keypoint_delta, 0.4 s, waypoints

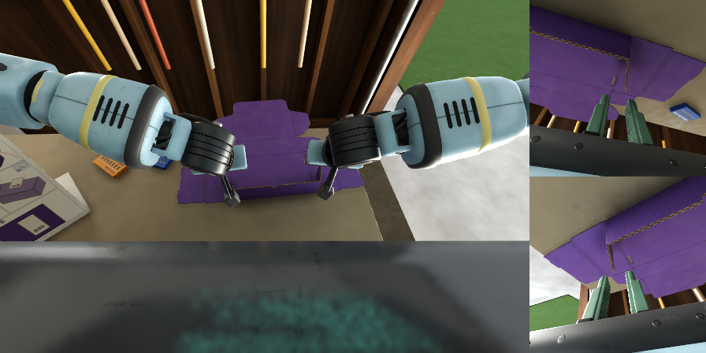R 152 425 334, 4 87 50, -99 -2 12, 24. L -102 423 319, -7 86 50, -99 0 -15, 24. Base. Head 0 56. Camera 1399, 0 83 56, 100 0 0

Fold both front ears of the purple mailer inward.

R503498503528508484470502501 L499500501470505484528500504 B500500500 E500500
